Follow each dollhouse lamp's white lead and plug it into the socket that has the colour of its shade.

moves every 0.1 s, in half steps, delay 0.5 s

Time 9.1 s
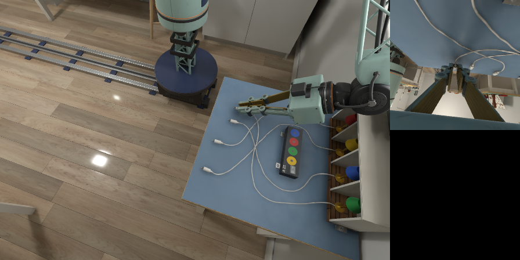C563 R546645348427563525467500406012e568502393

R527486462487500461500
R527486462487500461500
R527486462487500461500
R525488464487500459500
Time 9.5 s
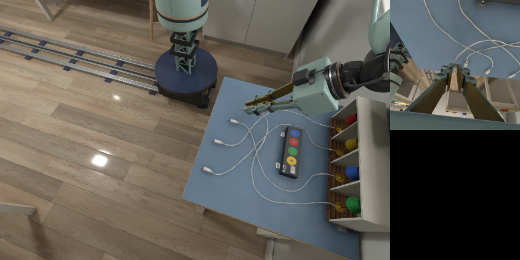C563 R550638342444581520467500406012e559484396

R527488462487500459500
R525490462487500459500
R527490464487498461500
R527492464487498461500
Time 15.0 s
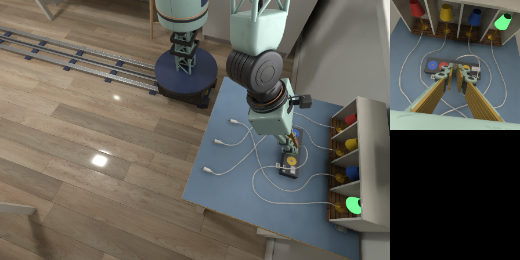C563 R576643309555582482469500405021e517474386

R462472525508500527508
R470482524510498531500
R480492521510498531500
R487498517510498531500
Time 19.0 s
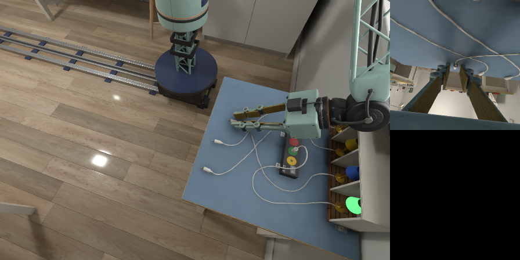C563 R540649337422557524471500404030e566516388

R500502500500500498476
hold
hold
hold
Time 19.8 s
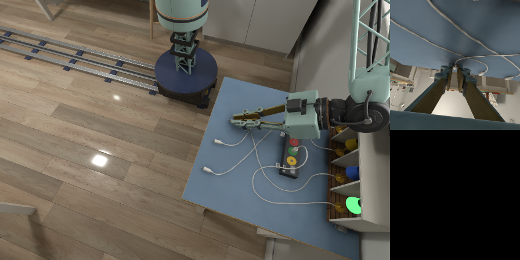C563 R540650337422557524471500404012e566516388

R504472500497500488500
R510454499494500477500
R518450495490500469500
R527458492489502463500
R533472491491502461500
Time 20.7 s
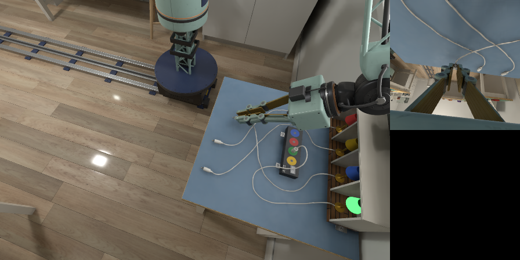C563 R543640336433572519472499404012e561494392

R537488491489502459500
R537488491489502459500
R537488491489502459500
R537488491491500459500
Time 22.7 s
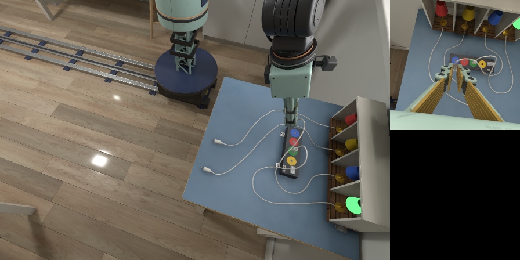C563 R577631328541590486469500405012e525455400

R504508498498500496500
hold
hold
hold
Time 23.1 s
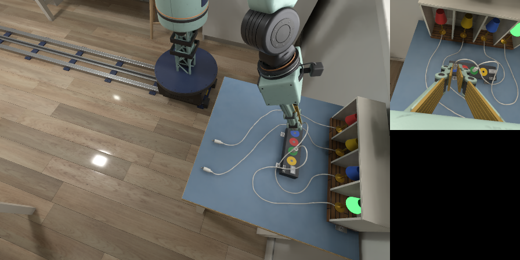C563 R581637326553583483469500405012e522462394

R500504502
R500508502
R500512502
R500512500
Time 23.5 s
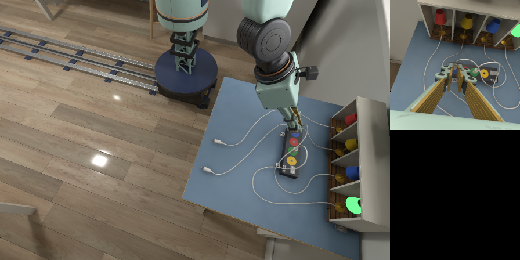C563 R581638326554582482469500405012e522463393

R500512500
R500510500
R500510500
R500512500
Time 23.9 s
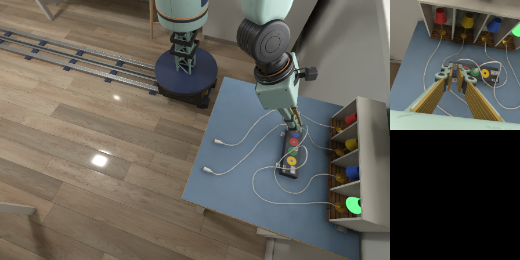C563 R581639326554582482469500405012e522464393

R500514500
R500518500
R500520500
R500522500
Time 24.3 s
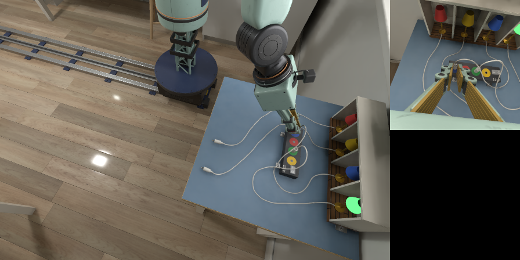C563 R581641326555582482469500405012e522466392

hold
hold
hold
R500508502
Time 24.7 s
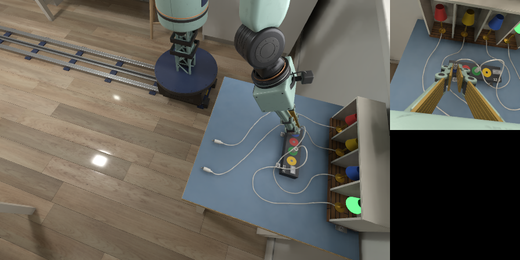C563 R581642326556581482469500405011e522467391

R500502502502500504510
hold
hold
hold
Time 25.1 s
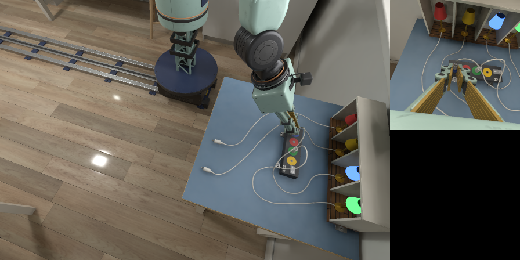C563 R581643326555581482469500405011e522468390

R500498500
R490490503500500502500
R475480506502500504500
R461474505503500512500
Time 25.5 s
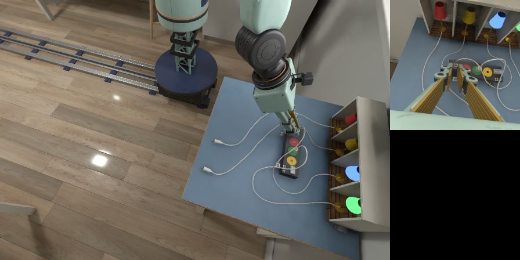C563 R581643326554582482469500405022e523467391

R452476502507500519500
R456480499508500523508
R464488493508500525500
R477496490508498525500
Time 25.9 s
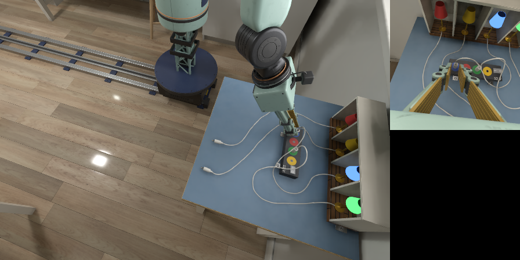C563 R579641327553583482469500405022e522465392

R477498486508498525500
R475498486508500525500
R475500486506500525500
R475500486506500527500
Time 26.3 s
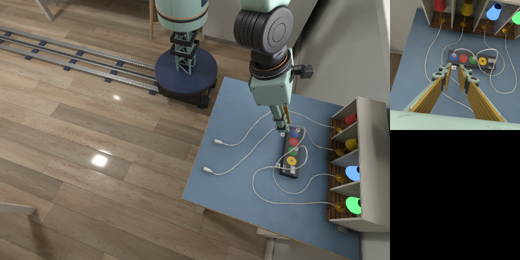C563 R570637327542590486469500405024e521459396

R473500486508500529500
R469500484508500533500
R463500481509500537500
R460500479511500539500
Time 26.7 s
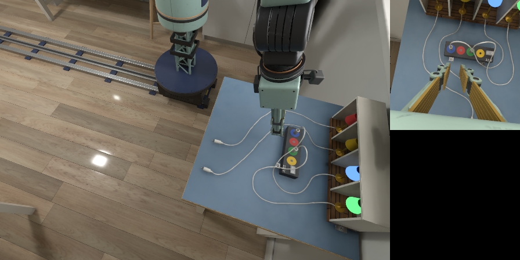C563 R565636324527596492470501405030e524459397

R460502479511500541500
R460502479509498541500
R460504479509498541500
R460504479509498541500
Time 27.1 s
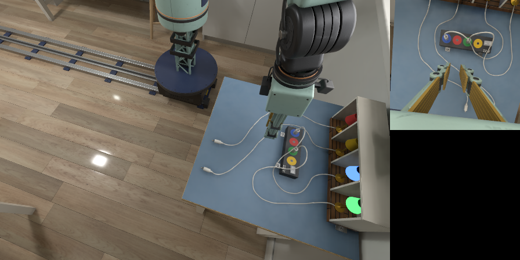C563 R559636321508600498470501405030e529462396

R460506479511500543500
R459506481511500543500
R461510483511498543500
R463514491509498543500
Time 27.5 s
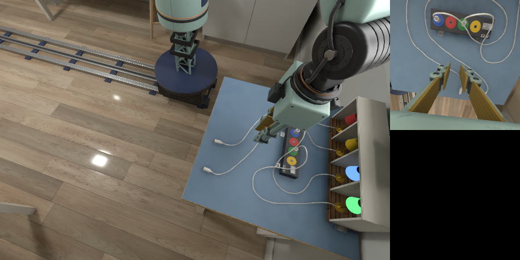C563 R550636317482598506471501404030e536472392

R466518497509498541500
R468522502509498539500
R474520504507498535500
R481518507506498527500
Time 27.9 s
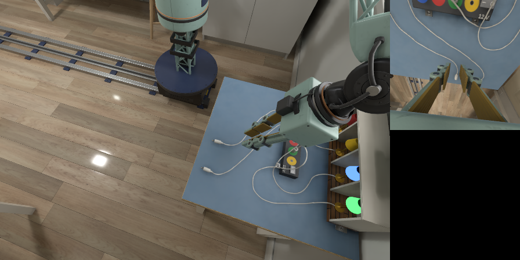C563 R542637313457589515470501405030e544489387

R490510505503498518500
hold
hold
hold
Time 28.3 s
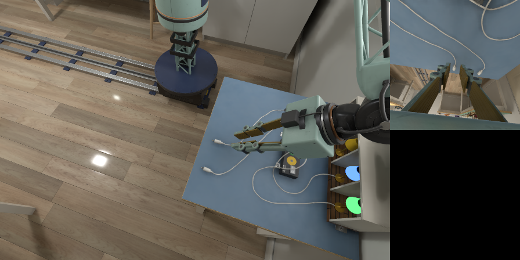C563 R535641313437575520470501404030e550507383

hold
hold
R492504503502500504500
R481510507505500508500
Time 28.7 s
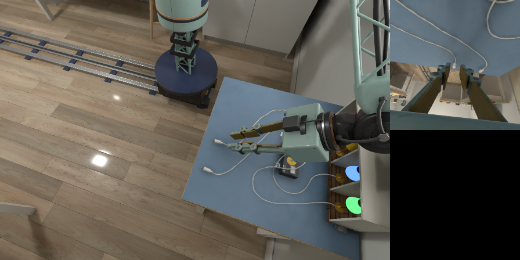C563 R534642313431570520471499404030e553512382

R469520510507502515500
R461524511506502521500
R465526511505500518500
R473526508505500512500
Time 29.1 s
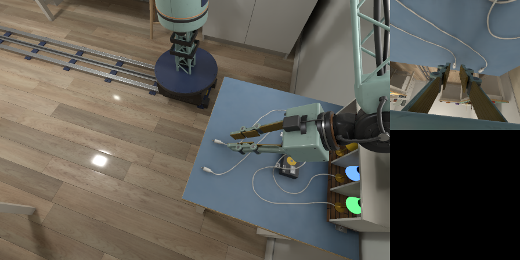C563 R533642314430569520471499404030e553513382

R486518505501500508500
R492516501
hold
R498504500
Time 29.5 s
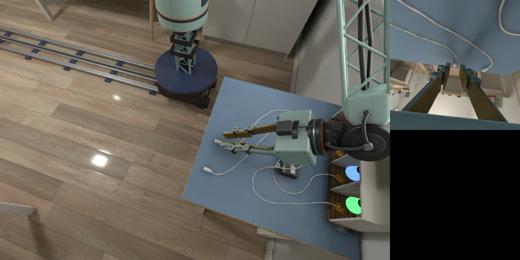C563 R527647316424560524470501405030e553523380

R500502500
R500502500502500500490
R500502500502500500490
R500502500500500500470
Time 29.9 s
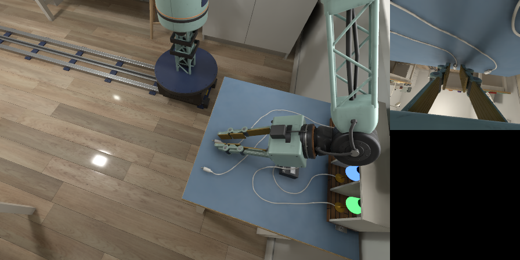C563 R524649316422557525470500405030e553527380

hold
hold
hold
hold
hold
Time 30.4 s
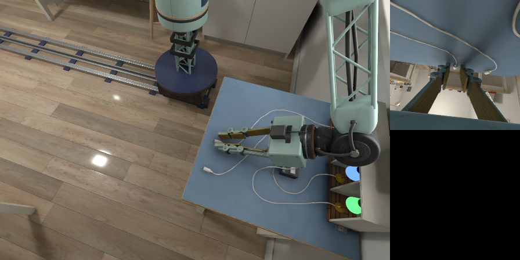C563 R524650316421557525470501405024e553528379

R500486500498500494500
R504472500497500488500
R512454499494500477500
R524450500490502469500
R534458501491502463500
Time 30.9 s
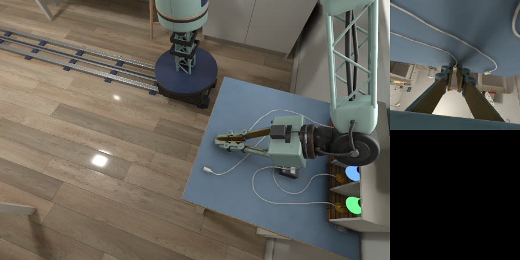C563 R524650316422557525470500405011e553528380

R542472501489502459500
R546482500491502459500
R550482502489502459500
R550484502489502459500
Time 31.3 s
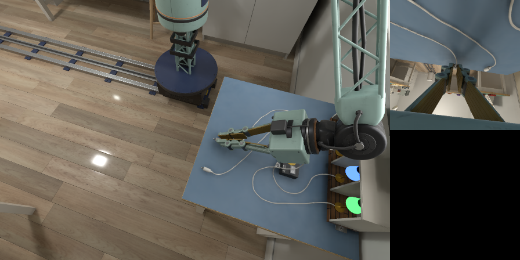C563 R526644316427565522471500404011e551511382

R550486504489502459500
R550486502489502459500
R548488502491502459500
R548488502491502457500
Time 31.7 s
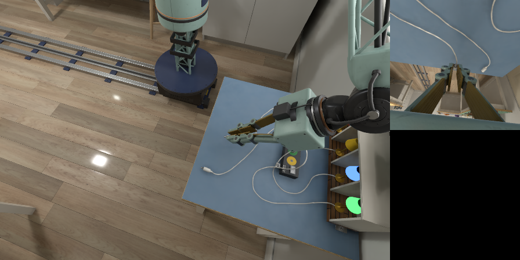C563 R535638317446582517471500404011e545490387

R548490502489502457500
R550488502489500459500
R548488502489500459500
R550490502489500459500
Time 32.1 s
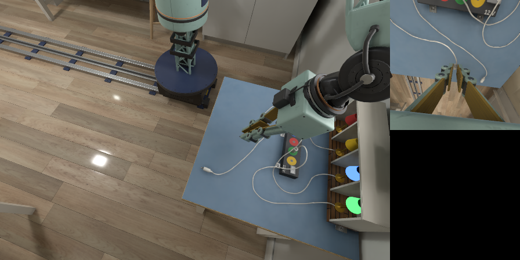C563 R545635317469595509470499405011e539475392

R548492502489502459500
R544492501489502461500
R540496501491500463500
R540496501492500467500
